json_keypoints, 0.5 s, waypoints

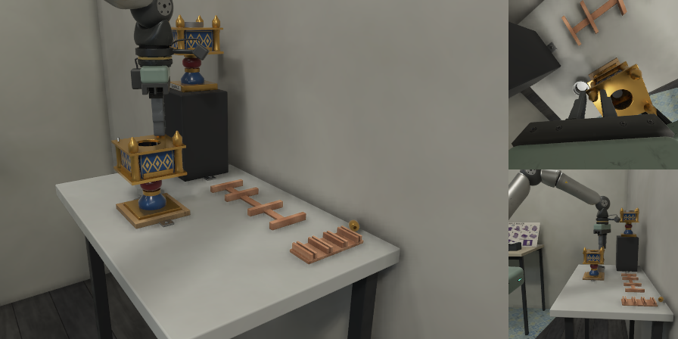R 564 213 155, 0 0 -100, -45 -89 0, 25. Base. Camera 230 -583 357, 55 77 -32, 82 -57 1
{"arm": {"points": [563.4, 213.0, 275.3, 574.1, 233.3, 155.3, 553.7, 192.8, 155.2]}, "base": [0.0, 0.0, 0.000]}

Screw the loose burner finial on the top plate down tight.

{"arm": {"points": [563.7, 212.5, 275.2, 551.5, 232.0, 155.2, 576.4, 194.0, 155.1]}, "base": [-0.2, 0.0, 0.000]}
